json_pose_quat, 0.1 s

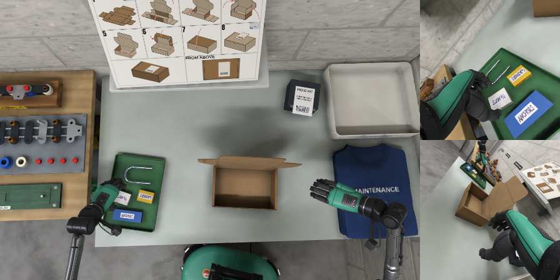R 562 -167 168, 16 20 -97, 9 97 21, 60, tips 15 9 124, 21 84 125, 4 85 125, -13 85 122, -28 87 109. L 401 542 63, -1 0 -100, -99 12 1, 65, tips 15 -7 124, 21 -87 125, 4 -87 125, -12 -87 122, -27 -89 109. Base. Camera 458 203 1211, 20 5 -98, 22 -98 0
{"right": {"position": [0.562, -0.167, 0.168], "rotation": [0.075, 0.051, 0.990, 0.104], "gripper": 0.060, "thumb": [0.015, 0.009, 0.124], "index": [0.021, 0.084, 0.125], "middle": [0.004, 0.085, 0.125], "ring": [-0.013, 0.085, 0.122], "little": [-0.028, 0.087, 0.109]}, "left": {"position": [0.401, 0.542, 0.063], "rotation": [0.005, 0.663, -0.749, -0.003], "gripper": 0.065, "thumb": [0.015, -0.007, 0.124], "index": [0.021, -0.087, 0.125], "middle": [0.004, -0.087, 0.125], "ring": [-0.012, -0.087, 0.122], "little": [-0.027, -0.089, 0.109]}, "base": [0.000, 0.000, 0.000]}

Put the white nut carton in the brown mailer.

{"right": {"ring": [-0.012, 0.084, 0.122]}, "left": {"position": [0.402, 0.541, 0.058], "rotation": [0.005, 0.666, -0.746, -0.003], "gripper": 0.063, "thumb": [0.015, -0.010, 0.124], "index": [0.021, -0.086, 0.125], "ring": [-0.013, -0.086, 0.122]}}
